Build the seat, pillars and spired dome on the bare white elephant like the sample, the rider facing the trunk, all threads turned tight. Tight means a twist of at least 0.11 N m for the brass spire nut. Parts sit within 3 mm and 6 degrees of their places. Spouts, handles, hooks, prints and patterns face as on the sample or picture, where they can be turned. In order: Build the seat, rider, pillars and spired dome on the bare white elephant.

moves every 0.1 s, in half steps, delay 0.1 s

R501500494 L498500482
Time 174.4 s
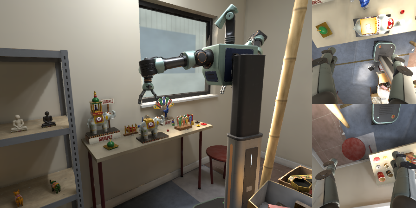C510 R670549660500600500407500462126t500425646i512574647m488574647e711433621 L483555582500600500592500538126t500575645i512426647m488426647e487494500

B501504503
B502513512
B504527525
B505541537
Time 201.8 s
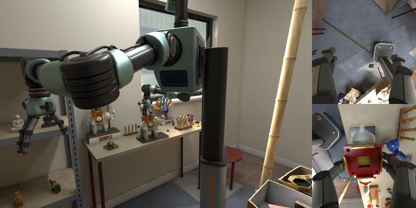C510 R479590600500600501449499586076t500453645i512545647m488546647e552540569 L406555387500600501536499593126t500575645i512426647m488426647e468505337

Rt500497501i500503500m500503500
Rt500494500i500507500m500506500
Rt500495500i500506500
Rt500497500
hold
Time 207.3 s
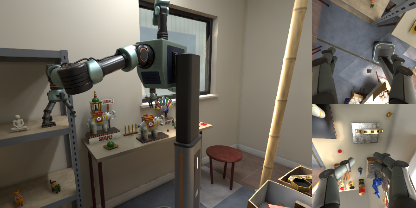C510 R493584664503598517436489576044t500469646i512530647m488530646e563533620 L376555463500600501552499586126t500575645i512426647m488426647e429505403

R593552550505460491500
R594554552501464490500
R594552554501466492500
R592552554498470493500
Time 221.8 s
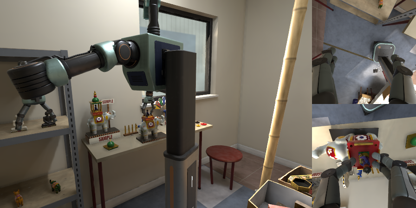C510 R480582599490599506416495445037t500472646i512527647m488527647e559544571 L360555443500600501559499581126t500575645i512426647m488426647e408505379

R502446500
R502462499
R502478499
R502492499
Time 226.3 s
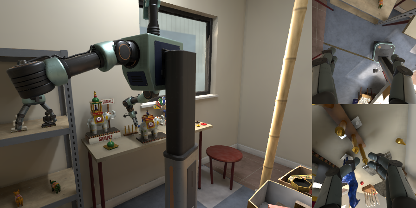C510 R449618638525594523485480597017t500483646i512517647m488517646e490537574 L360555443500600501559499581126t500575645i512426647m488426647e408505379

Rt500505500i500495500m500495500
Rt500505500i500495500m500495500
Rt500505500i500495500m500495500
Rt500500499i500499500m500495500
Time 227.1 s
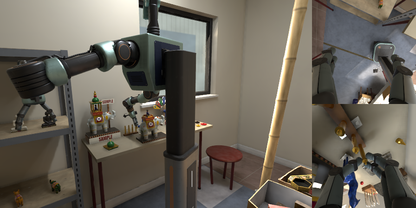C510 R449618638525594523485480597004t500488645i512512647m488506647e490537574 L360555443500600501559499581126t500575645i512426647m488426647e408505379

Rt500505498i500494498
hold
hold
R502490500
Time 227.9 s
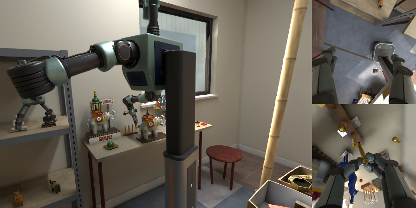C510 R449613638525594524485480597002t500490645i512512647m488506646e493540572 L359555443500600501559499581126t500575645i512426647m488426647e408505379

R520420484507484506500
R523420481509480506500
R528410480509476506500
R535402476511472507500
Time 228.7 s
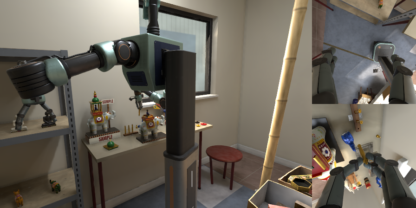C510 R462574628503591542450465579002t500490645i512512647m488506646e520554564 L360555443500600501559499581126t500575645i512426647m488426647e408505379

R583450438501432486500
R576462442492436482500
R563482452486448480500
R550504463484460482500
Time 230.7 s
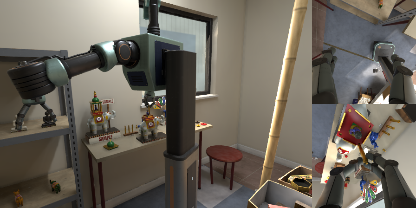C510 R483569611492594533409480536002t500490645i512512647m488506646e563538577 L360555443500600501559499581126t500575645i512426647m488426647e408505379

hold
hold
hold
Rt500503499i500493497
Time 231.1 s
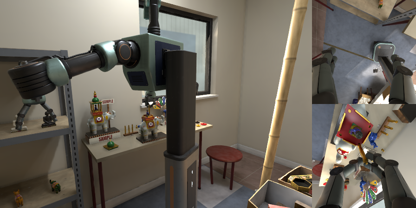C510 R484569611489594533410476536002t500490645i512512647m488506646e567533580 L360555443500600501559500581126t500575645i512426647m488426647e408505379

hold
R502500499
hold
hold
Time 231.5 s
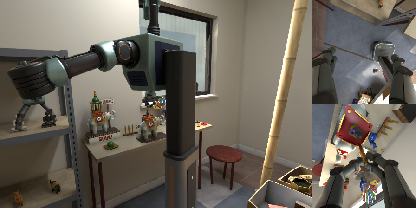C510 R483569611489594533410476536002t500490646i512511647m488506646e567533580 L360555443500600501559499581126t500575645i512426647m488426647e408505379

hold
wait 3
R504504501
R505508503
hold
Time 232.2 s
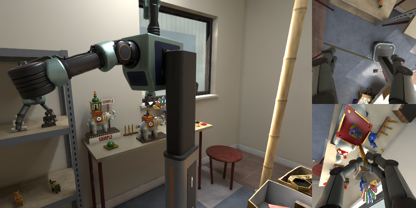C510 R483569611489594533410476536002t500490646i512511647m488506646e567532580 L360555443500600501559499581126t500575645i512426647m488426647e408505379

R504506501
R502508499
R500512498
R499514498502500499500
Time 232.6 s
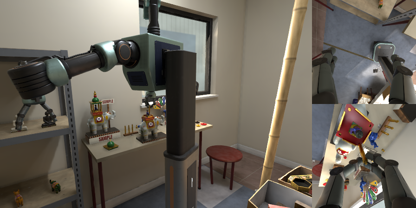C510 R484570612489594533410476536002t500490646i512511647m488506646e568532580 L360555443500600501559499581126t500575645i512426647m488426647e408505379

R497512497503500495500
R497508495503500495500
hold
R502502499
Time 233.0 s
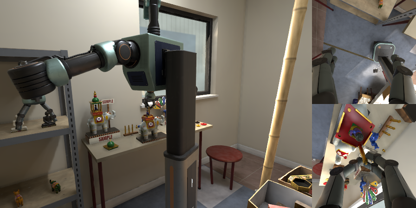C510 R483573611491593534409478535002t500490646i512511647m488506646e563540574 L360555443500600501559499581126t500575645i512426647m488426647e408505379

hold
hold
hold
Rt500502499i500497499
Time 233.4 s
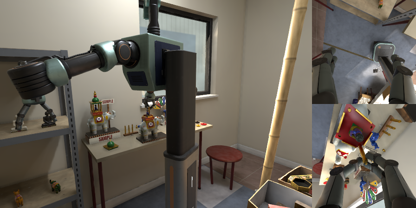C510 R483573611491593535409478535002t500490646i512511647m488506646e563540574 L360555443500600501559499581126t500575645i512426647m488426647e408505379

Rt500499500i500499500
Rt500498500i500502500m500502500
Rt500497500i500503500m500503500
Rt500497500i500504500m500505500
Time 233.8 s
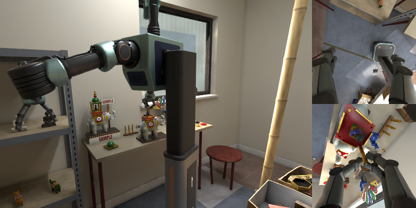C510 R483573611491593535409478535004t500488646i512512647m488506646e563540574 L360555443500600501559499581126t500575645i512426647m488426647e408505379

Rt500496500i500505500m500508501
Ri500502500
Rm500505501
hold
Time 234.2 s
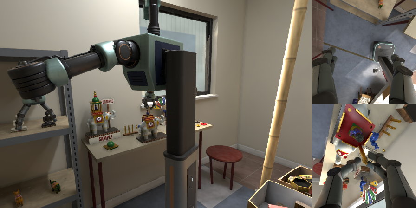C510 R483573611491593535409478535014t500484646i512517647m488513646e563540574 L360555443500600501559499581126t500575645i512426647m488426647e408505379

hold
Rm500501500
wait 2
R502480499t500497500i500502500m500503500
R500458500
R490444506505504503500t500498500m500502500
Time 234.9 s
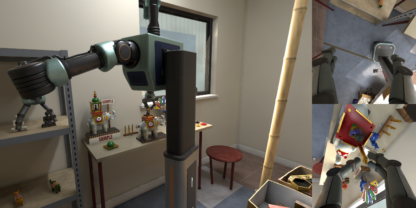C510 R483571611491593535409478535017t500483646i512517647m488516647e563539575 L360555443500600501559499581126t500575645i512426647m488426647e408506379

R478448513509508506500
R462466522514514512500
R445490530515518516500
R431524537513524515500
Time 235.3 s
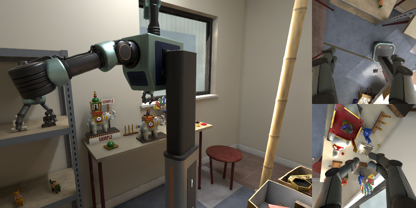C510 R478561614489591541412472539020t500481646i512518647m488518647e556541577 L360555443500600501559500581126t500575645i512426647m488426647e408506379

R424548541511526513500
R427574538506526508500
R434590535499524504500
R440602535494522501500
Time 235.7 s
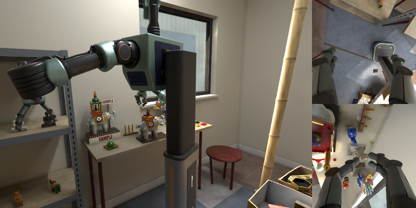C510 R464569622489587548423462551020t500481646i512518647m488518647e533555561 L360555443500600501559499581126t500575645i512426647m488426647e408505379

R442608535490522498500
R446606534489522495500
R445602532485522492500
R452590529484520490500
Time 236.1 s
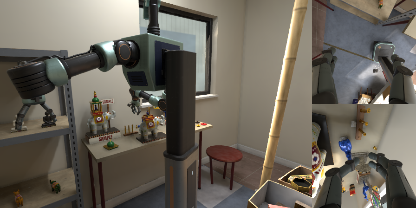C510 R451590629498590543431467565020t500481646i512518647m488518647e515555557 L360555443500600501559499581126t500575645i512426647m488426647e408505379

R458578527484518490500
R475562517489512493500
R490542508
R502524500498502500500
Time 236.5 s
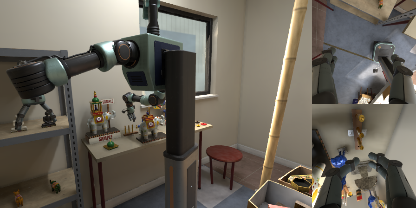C510 R442606634510594533438479576020t500481646i512518647m488518647e499548564 L359555443500600501559499581126t500575645i512426647m488426647e408505379

hold
R504502501
hold
hold
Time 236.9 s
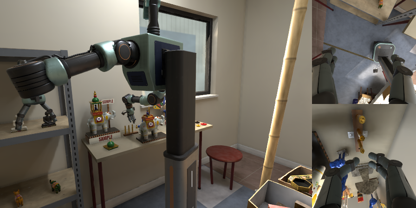C510 R442609633510594532439480577020t500481646i512518647m488518647e498547564 L360555443500600501559499581126t500575645i512426647m488426647e408505379

hold
hold
hold
R502524500
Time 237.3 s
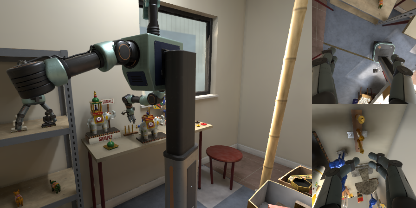C510 R442609634510594532439480577020t500481646i512518647m488518647e498547565 L360555443500600501559499581126t500575645i512426647m488426647e408505379

R500546500502500500500
R500552500
R500540498
R502522499
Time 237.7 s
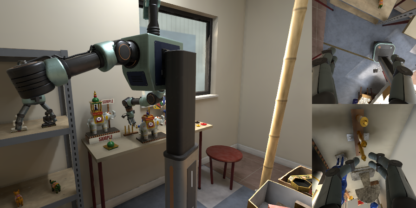C510 R442616634511594533439480576020t500481646i512518647m488518647e496546565 L360555443500600501559499581126t500575645i512426647m488426647e408505379

hold
R502502500
hold
hold
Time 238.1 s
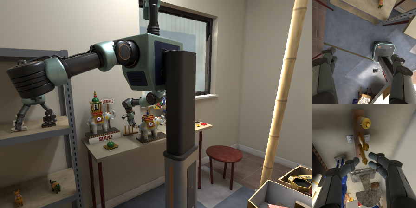C510 R442618634510594533439480576020t500481646i512518647m488518647e496546565 L360555443500600501559499581126t500575645i512426647m488426647e408505379

Rt500505500i500495500m500495500
Rt500506500i500494500
Rt500506500i500494500m500495500
Rt500506500i500493500m500494500
Rt500506500i500494500m500494500
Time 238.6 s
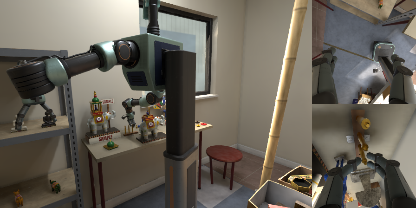C510 R442618634510594533439480576010t500486646i512513647m488514647e496546565 L360555443500600501559499581126t500575645i512426647m488426647e408505379

Rt500501500i500498500m500494500
Ri500499499m500494500
Rt500504498i500494498m500498499
Rt500508497i500493497m500498498
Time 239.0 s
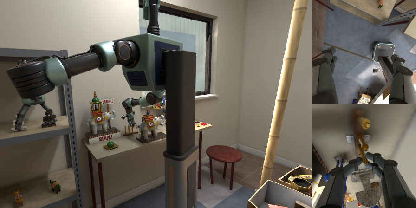C510 R442618634510594533439480576005t500488646i512512648m488507647e496546565 L360555443500600501559499581126t500575645i512426647m488426647e408505379

hold
Rt500506498
hold
hold
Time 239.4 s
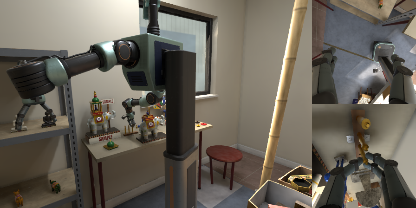C510 R442618634510594533439480576001t500490646i512512648m488505645e496546565 L360555443500600501559499581126t500575645i512426647m488426647e408505379

R504490501
R504476499500498502500
R507456496500494502500
R513442491498488500500
R521420480494476499500
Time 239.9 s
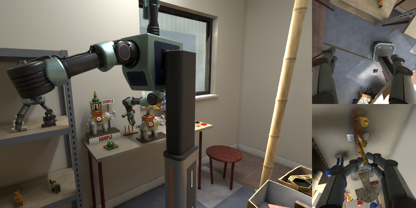C510 R442614633509594533438479575001t500490646i512512648m488505645e498548564 L359555443500600501559499581126t500575645i512426647m488426647e408505379

R532408469492462498500
R540398460492450498500
R543398457492446500500
R549402452494438501500
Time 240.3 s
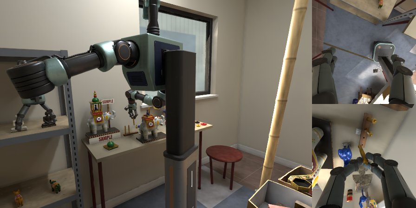C510 R447595628502595531421483559001t500490646i512512648m488505645e509553561 L360555443500600501559499581126t500575645i512426647m488426647e408505379

R556408446496430501500
R559412442498424501500
R559416442500426502500
R554432447503432503500
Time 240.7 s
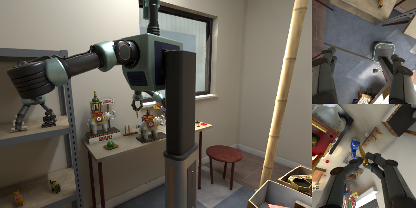C510 R456577618489596527404483523001t500490646i512512648m488505645e527554565 L360555443500600501559499581126t500575645i512426647m488426647e408505379

R546454454503442503500
R540482460505448503500
R535508465505456503500
R525526475501470502500
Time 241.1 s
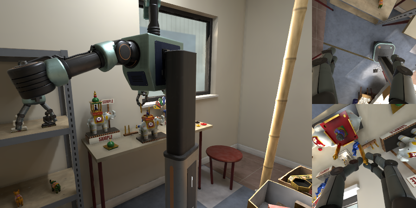C510 R466564607475595521405481474001t500490646i512512648m488505645e549545575 L360555443500600501559499581126t500575645i512426647m488426647e408505379

R512530486500486502500
R503522497
hold
hold
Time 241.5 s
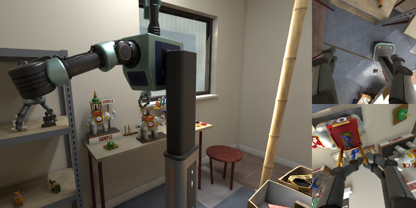C510 R469569603471594519410480461001t500490646i512512648m488505645e559541575 L360555443500600501559499581126t500575645i512426647m488426647e408506379

hold
hold
hold
hold
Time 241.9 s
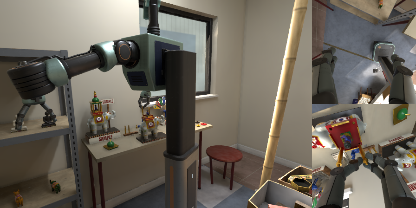C510 R469569603471594519410480461001t500490646i512512648m488505645e559541575 L360555443500600501559499581126t500575645i512426647m488426647e408505379

hold
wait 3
R504502501499500506500
R506502499496500509500
R506500499
